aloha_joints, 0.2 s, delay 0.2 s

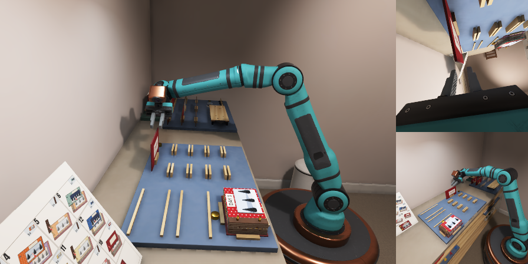R joints 108 24 82 64 94 -110, 11 -809 160, 91 -8 -41, 9 100 0, 24. Base. Camera 970 -741 532, -92 10 -38, 9 99 5
[1.880, 0.426, 1.425, 1.110, 1.647, -1.925, 0.22, 0.000, 0.000, 0.000]

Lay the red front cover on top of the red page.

[1.878, 0.428, 1.436, 1.109, 1.640, -1.935, 0.22, 0.000, 0.000, 0.000]
